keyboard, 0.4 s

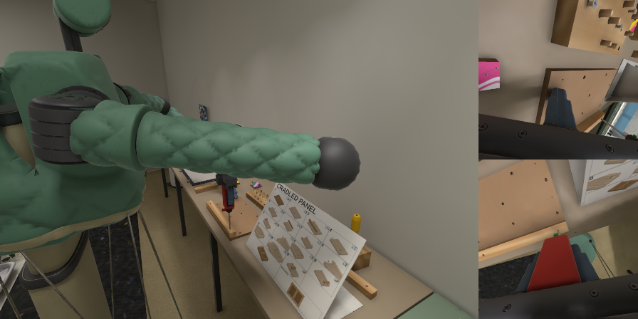R -62 526 920, 0 100 -1, 34 -1 -94, 42. L -42 687 1226, 31 73 -61, 33 -68 -66, 0. Base. Camera 1515, -1 36 93, 100 3 0

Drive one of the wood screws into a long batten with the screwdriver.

R> f2 x10
